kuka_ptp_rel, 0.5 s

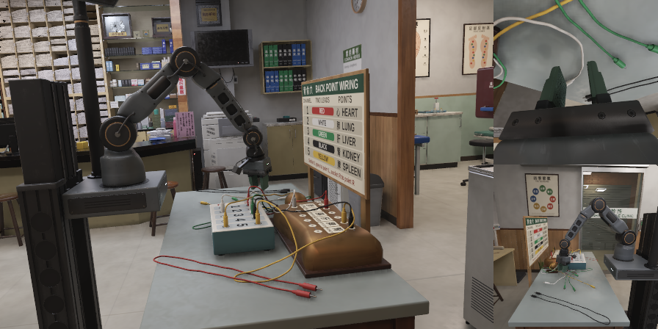R joints -7 40 106 14 28 -54, 524 77 81, 11 12 -99, -75 66 0, 34. Torso joints 546. Base. Camera 323 -1284 390, 11 98 -16, 99 -12 -6

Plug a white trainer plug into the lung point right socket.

PTP_REL {A1 -2.33, A2 -3.42, A3 0.32, A4 -12.00, A5 1.38, A6 3.06}
GRIP(36.6)
